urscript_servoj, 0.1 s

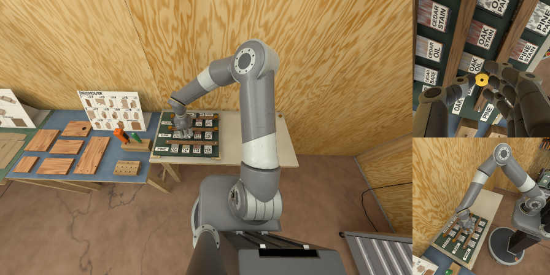R joints -1 48 44 108 -60 52 -139, 487 299 114, 0 0 -100, -96 -28 0, 22, tips 0 -23 176, 30 14 177, 0 23 179, -30 14 177. Torso joints 867. Base. Camera 7 157 879, 50 1 -87, 1 -100 0
servoj([-0.0105, 0.8298, 0.7649, 1.8837, -1.0528, 0.9072, -2.4303])
rq_move(217)
set_thumb([0.000, -0.023, 0.176])
set_index([0.030, 0.014, 0.177])
set_middle([0.000, 0.023, 0.179])
set_ring([-0.030, 0.014, 0.177])
set_torso([0.867])
set_base([0.000, 0.000, 0.0000])

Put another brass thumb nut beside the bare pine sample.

servoj([-0.1051, 0.8706, 0.7822, 1.8192, -1.0746, 0.9472, -2.4936])
rq_move(242)
set_thumb([0.000, -0.015, 0.174])
set_middle([0.000, 0.010, 0.175])
set_ring([-0.030, 0.015, 0.177])
set_base([0.000, 0.000, -0.0003])
